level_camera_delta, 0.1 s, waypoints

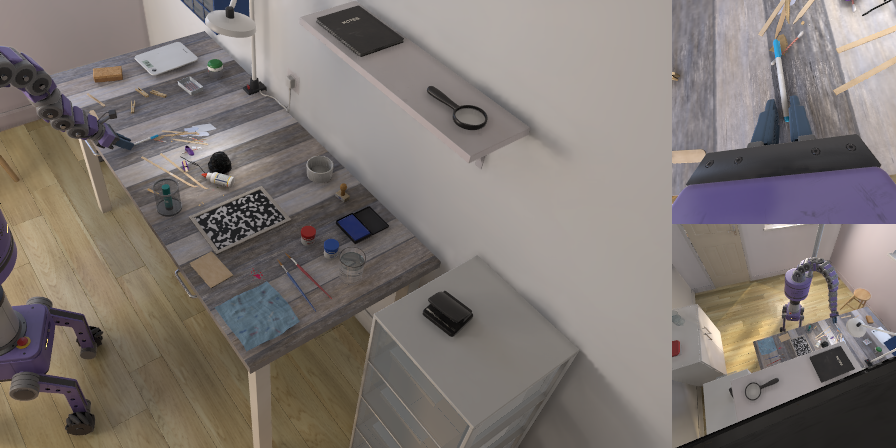R -655 1520 1773, 57 71 40, 58 -1 -82, 19. Base. Camera 1538, 5 73 68, 100 -6 0

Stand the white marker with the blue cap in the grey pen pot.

R500500500500499501494 B500500500
